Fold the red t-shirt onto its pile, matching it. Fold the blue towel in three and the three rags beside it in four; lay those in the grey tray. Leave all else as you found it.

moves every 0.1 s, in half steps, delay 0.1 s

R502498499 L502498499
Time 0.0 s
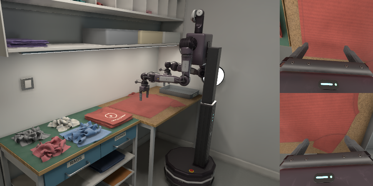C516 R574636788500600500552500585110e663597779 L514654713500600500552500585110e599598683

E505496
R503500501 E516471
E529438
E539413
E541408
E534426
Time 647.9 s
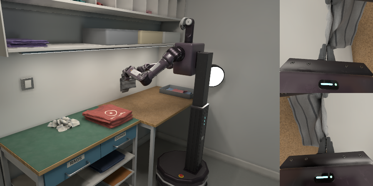C516 R482620794460550577477414545002e582579795 L457620781461550577523586455003e514592657

hold
hold
hold
hold
hold
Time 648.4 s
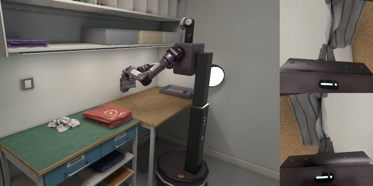C516 R482620794460550577477414545002e582580795 L457620781461550577523586455003e514592657

hold
hold
B500500495
B501500484
B502500468
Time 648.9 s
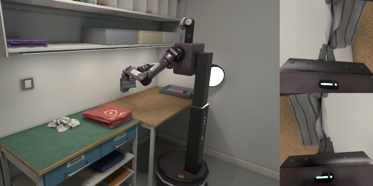C516 R483620795461550577477414545002e583580796 L457620782461550577523586455003e514592657

B503500453
B504500442
B505500435
B505500431
B504501432
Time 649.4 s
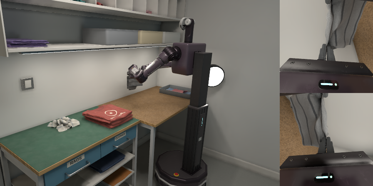C516 R504620822477550583487414549002e599580801 L476620815478550584513586451003e506592678

B504501437
B503500446
B503500458
B502500473
B501500488
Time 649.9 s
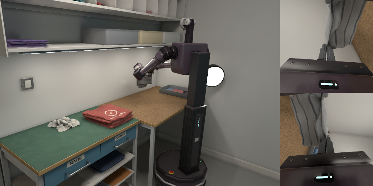C516 R529620844495550586497414550002e620580804 L500620843496550586503586450003e502592704

B500500492
B500500484
B500500471
B500500459
B501501448
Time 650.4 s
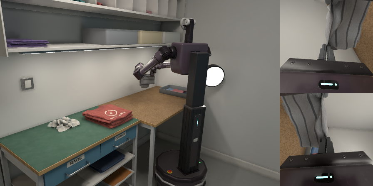C516 R539620849501550587501413550002e627579803 L510620850502550586499587450003e502592712

B501501439
B501501432
B501500429
B501500426
B501501425
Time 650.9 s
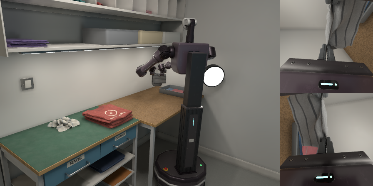C516 R577620864523550583513414548002e649579798 L550620872523550583487586452003e506592739

B501501428
B501500432
B501500439
B501501447
B501501457
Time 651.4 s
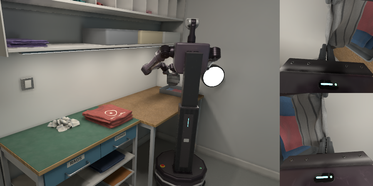C516 R620620868543550575526414543002e672580786 L595620884544550574474586457003e519592767

B501500468
B500500481
hold
hold
hold
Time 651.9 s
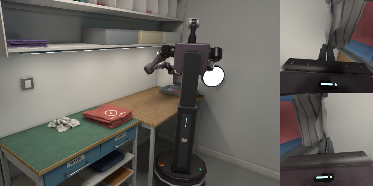C516 R633620867550550571529414541002e680579779 L610620885550550570471586459003e525592776

hold
hold
hold
hold
hold
